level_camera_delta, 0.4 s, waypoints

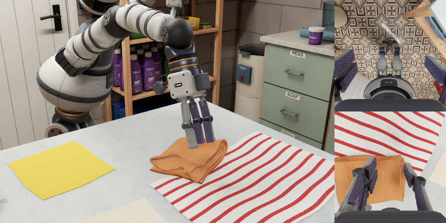R 65 368 748, 19 92 -35, -49 -21 -84, 52. L 26 255 1390, 0 100 0, -16 0 -99, 120. Camera 451, 0 38 93, 100 1 0

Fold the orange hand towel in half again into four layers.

R500496497506497491500 L500500500
